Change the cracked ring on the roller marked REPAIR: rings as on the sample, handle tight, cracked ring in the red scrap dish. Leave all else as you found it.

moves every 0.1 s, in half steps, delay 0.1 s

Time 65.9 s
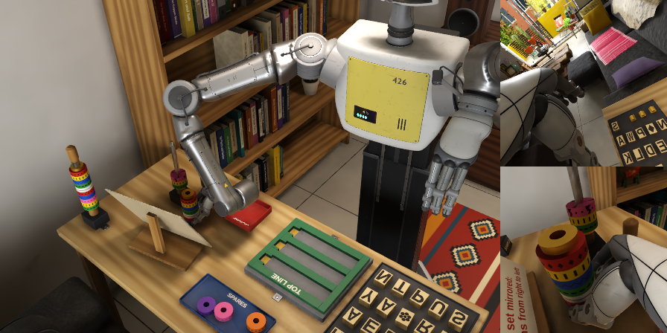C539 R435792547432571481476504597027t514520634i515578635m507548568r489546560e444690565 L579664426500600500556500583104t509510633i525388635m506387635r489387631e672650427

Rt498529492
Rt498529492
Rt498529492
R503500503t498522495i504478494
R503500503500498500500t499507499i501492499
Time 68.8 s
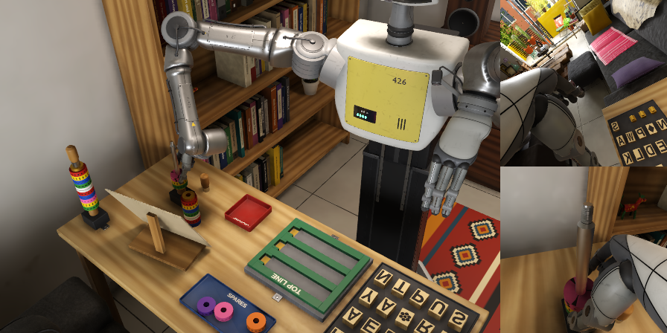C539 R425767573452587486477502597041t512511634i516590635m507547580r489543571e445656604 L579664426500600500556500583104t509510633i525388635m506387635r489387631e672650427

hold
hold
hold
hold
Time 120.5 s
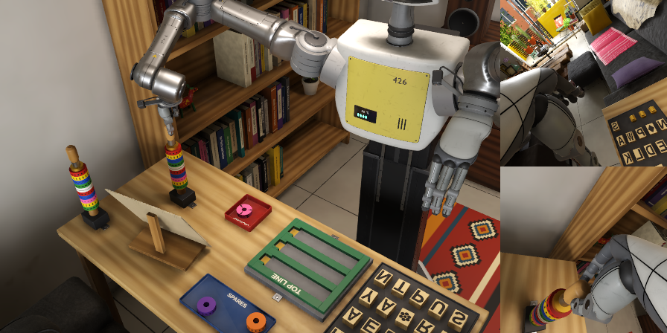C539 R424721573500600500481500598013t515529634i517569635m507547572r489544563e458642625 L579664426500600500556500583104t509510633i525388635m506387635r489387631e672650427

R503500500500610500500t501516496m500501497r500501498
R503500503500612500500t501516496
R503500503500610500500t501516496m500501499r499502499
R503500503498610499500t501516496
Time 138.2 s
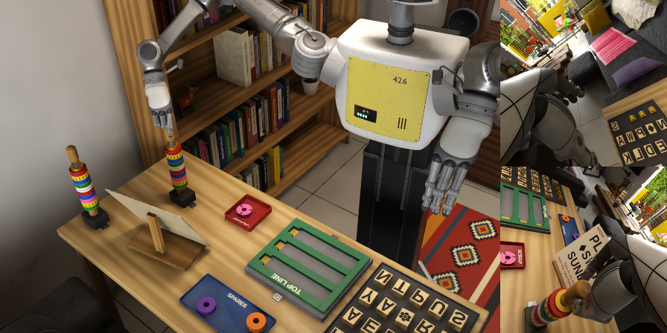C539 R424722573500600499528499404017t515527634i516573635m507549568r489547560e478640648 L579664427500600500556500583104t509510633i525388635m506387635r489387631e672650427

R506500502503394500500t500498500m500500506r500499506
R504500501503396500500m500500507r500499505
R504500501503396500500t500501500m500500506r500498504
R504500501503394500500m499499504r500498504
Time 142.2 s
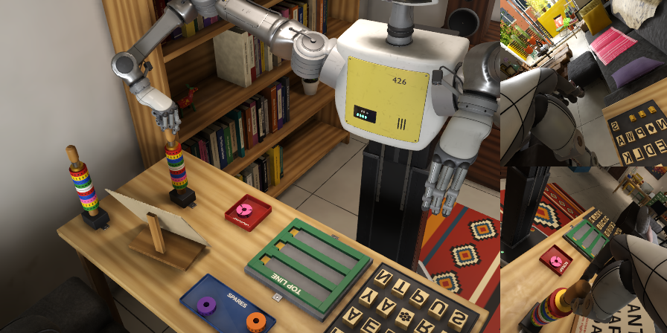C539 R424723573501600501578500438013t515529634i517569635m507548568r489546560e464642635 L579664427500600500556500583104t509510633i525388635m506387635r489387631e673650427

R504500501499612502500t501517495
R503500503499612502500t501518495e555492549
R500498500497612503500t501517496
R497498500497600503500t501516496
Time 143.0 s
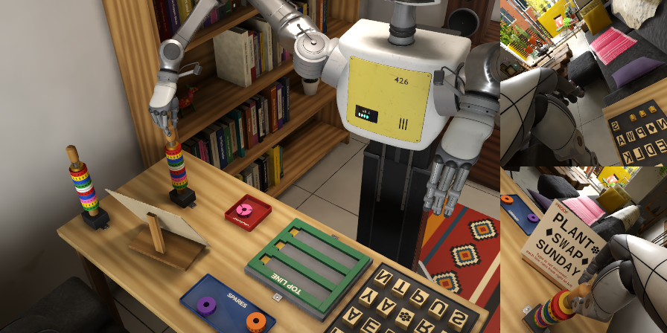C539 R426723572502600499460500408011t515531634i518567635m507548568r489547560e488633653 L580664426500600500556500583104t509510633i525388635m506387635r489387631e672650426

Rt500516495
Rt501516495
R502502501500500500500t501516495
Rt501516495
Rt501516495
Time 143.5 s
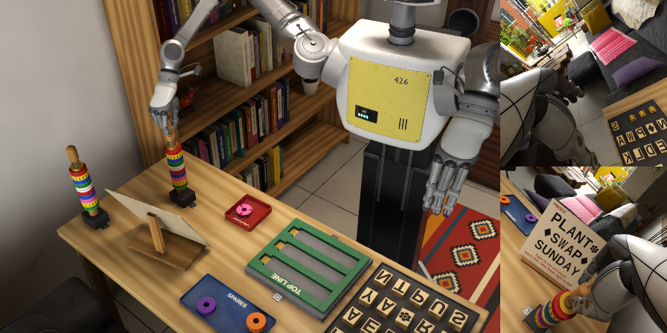C539 R426723572503600499459500409010t515532634i518567634m507548568r489547560e488633653 L579664426500600500556500583104t509510633i525388635m506387635r489387631e672650426

Rt501515495
R504500501500500500500t501515495
Rt501515496
Rt500515496
R502500501t501515496
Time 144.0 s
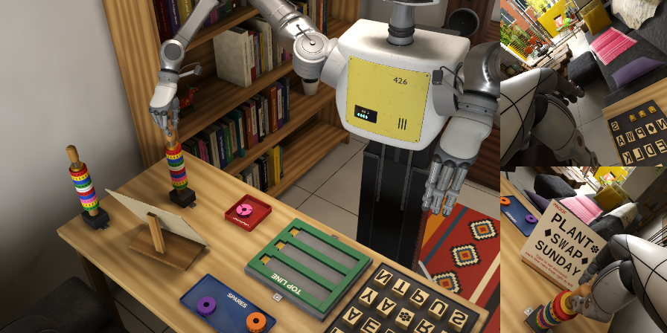C539 R426723572503600499458500409009t516532633i517567634m507548568r489547560e488633653 L579664427500600500556500583104t509510633i525388635m506387635r489387631e672650426

R504500501500500500500t501515496
Rt501515496
Rt501516495i502487496
Rt501516495
Rt500513497i501489497
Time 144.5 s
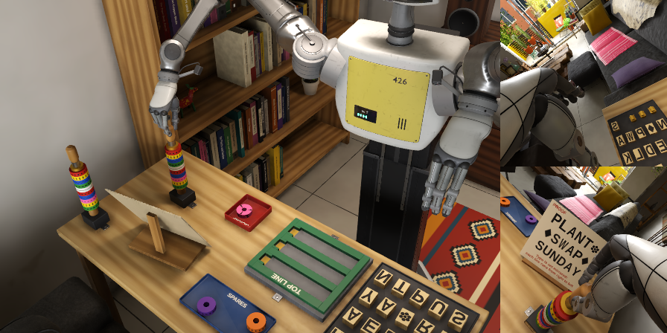C539 R426723571504600498458500409009t516532633i517567634m507548568r489547560e488633653 L579664427500600500556500583104t509510633i525388635m506387635r489387631e672650427

R497500503502498504500t500505499i500496499
R491500508502496507500t500499500i500501500
R491500508
R492498507
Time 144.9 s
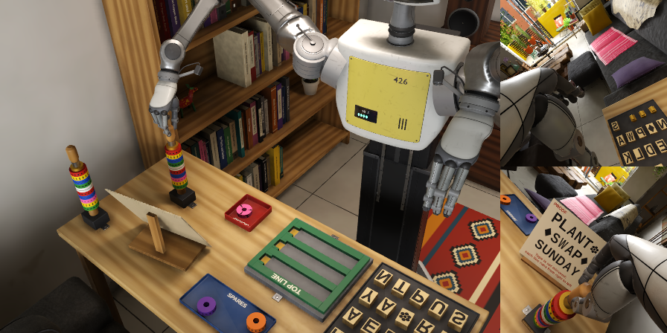C539 R425722572501600499460500408013t515530634i517569635m507548568r489547560e488633653 L580664426500600500556500583104t509510633i525388635m506387635r489387631e672650427

R496484505t500501499i500499499
R500464503t500499499i500500499
R510444503502502501500t499495500i499505500m500499503r500499503
R522434502t498491500i499511500m500499507r500499505
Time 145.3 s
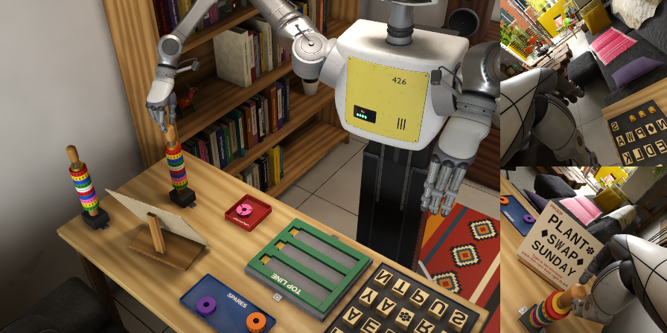C539 R424717572501600499460500408015t515528633i517571634m507548568r489547560e490631653 L579664427501600500556500583104t509510633i525388635m506387635r489387631e672650427

R547442499t498489501i499513501m500498508r500499506e516482500
R569460497t498489500i500512500m500500507r500499506
R585470496t498490500i500511500m500500505r500498505
R591476496t498489500i500511500r500498504
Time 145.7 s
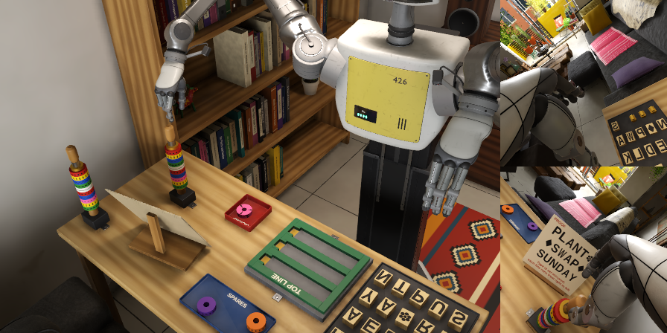C539 R433707572500600500459500409033t513517634i516585635m507547576r489545567e499626655 L579664427500600500556500583104t509510633i525388635m506387635r489387631e672650427

R578482499m500500502
R557488499
R530496501498500499500
Ri500501500
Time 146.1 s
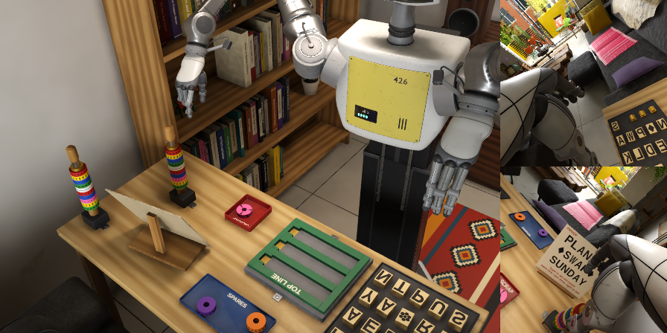C539 R448702571500600500459500409049t511506634i516595635m507547580r489543571e512620657 L580664427500600500556500583104t509510633i525388635m506387635r489387631e672650427

hold
hold
hold
hold
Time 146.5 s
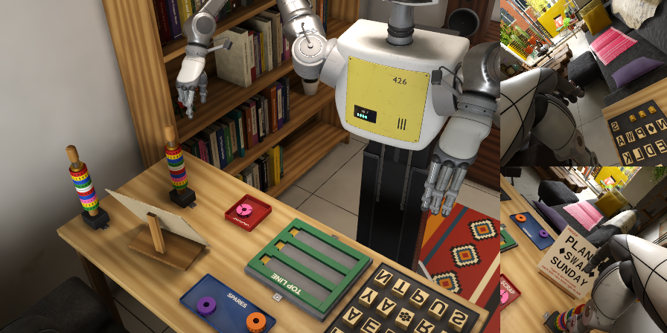C539 R449703571501600499459500409050t511505634i516596635m507547580r489543571e512620657 L579664427500600500556500583104t509510633i525388635m506387635r489387631e672650426

R503498505e469506493
R502498507e470510496
Re471506495
hold
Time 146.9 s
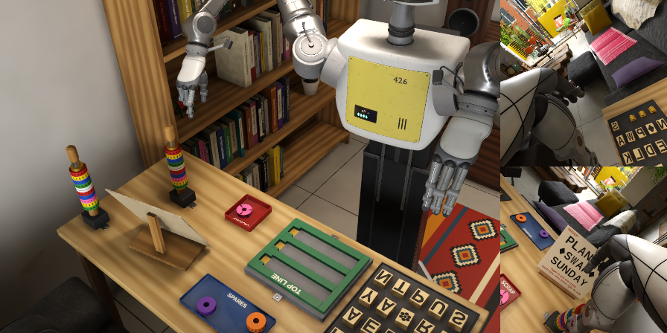C539 R449702571500600499459500409050t511505634i516596635m507547580r489543571e512622658 L579664427500600500556500583104t509510633i525388635m506387635r489387631e672650427

hold
R505498504
hold
hold
hold
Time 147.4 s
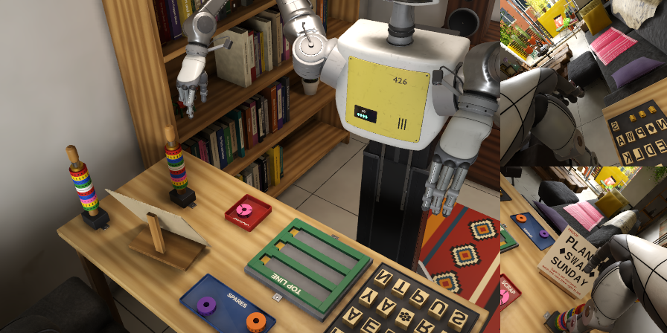C539 R449702571501600499459500409050t511505634i516596635m507547580r489543571e512622658 L579664427500600500556500583104t509510633i525388635m506387635r489387631e672650427

hold
hold
hold
hold
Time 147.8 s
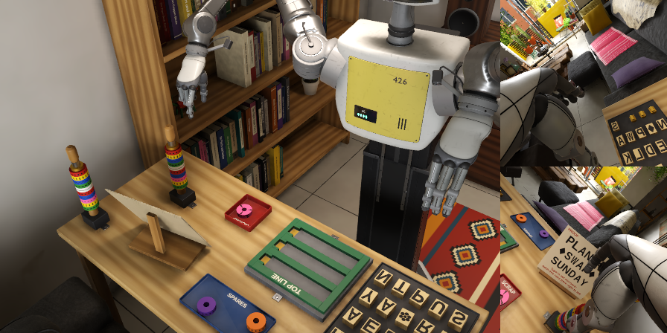C539 R449702571501600499459500409050t511505634i516596635m507547580r489543571e512622658 L579664427500600500556500583104t509510633i525388635m506387635r489387631e672650427

hold
hold
hold
hold
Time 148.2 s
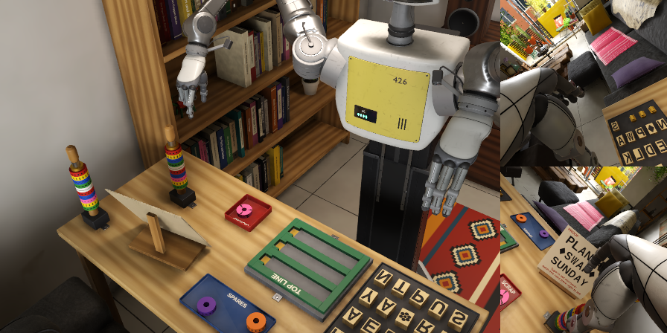C539 R449702571501600499459500409050t511505634i516596635m507547580r489543571e512622658 L579664427500600500556500583104t509510633i525388635m506387635r489387631e672650427

done
